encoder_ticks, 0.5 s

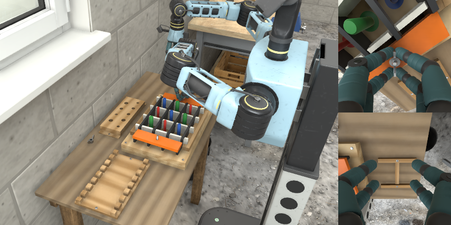R joints 99 66 -94 97 -86 94 -58, 484 -341 140, 0 0 -100, 0 -100 0, 50, tips 19 -34 131, 19 33 131, -19 33 131, -19 -34 131. L joints 96 -21 -105 64 -77 77 44, 383 -180 52, 0 1 -100, 78 -63 0, 0, tips 19 7 131, 19 -7 131, -19 -7 131, -19 8 131. Torso joints 667. Base. Camera 38 969 836, 27 -76 -59, -93 -36 4
3173,2795,983,3155,1070,3115,1383,50,19,-34,131,19,33,131,-19,33,131,-19,-34,131,3136,1810,850,2776,1166,2926,2548,0,19,7,131,19,-7,131,-19,-7,131,-19,8,131,667,0,0,2048

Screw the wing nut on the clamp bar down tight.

3173,2796,983,3158,1070,3115,1385,51,19,-34,131,19,33,131,-19,33,131,-19,-34,131,3116,1818,875,2785,1129,2943,1893,0,19,-14,118,19,25,107,-19,24,109,-19,-24,109,667,0,0,2048
